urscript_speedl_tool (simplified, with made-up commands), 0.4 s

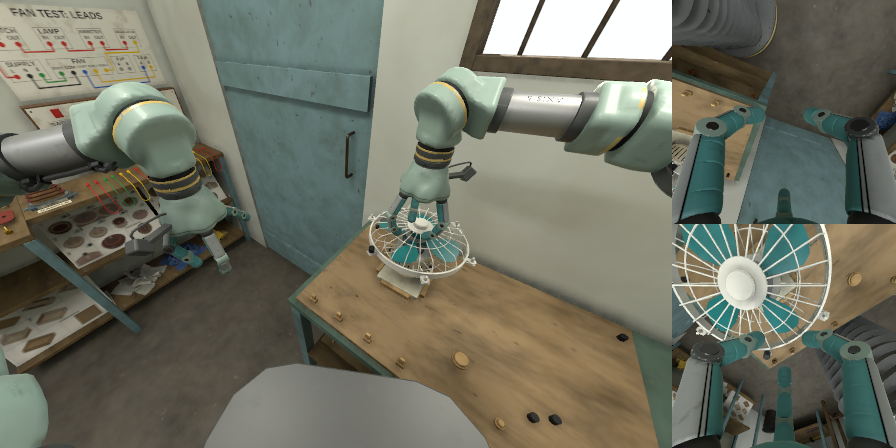R 164 316 367, 0 100 1, -26 1 -97, 50, tips 0 -33 147, 28 15 146, -28 17 147. L -228 323 286, 0 100 0, -97 0 -26, 102, tips 0 34 146, 29 -17 146, -95 -55 130. Base. Camera 593, 0 64 77, 100 0 0

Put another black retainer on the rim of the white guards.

right: speedl(in_tool([0.234, -0.013, 0.044, 0.00, -0.01, 0.36]), a=5)
right: rq_move(169)
right: set_thumb([0.000, 0.002, 0.000])
right: set_index([-0.005, 0.000, 0.001])
right: set_middle([0.002, -0.002, 0.000])
left: speedl(in_tool([0.000, -0.001, 0.000, 0.00, 0.00, 0.00]), a=5)
left: rq_move(72)
left: set_thumb([0.000, 0.000, 0.000])
left: set_index([0.000, 0.000, 0.000])
left: set_middle([0.000, 0.000, 0.000])
set_base([0.000, 0.000, 0.000])
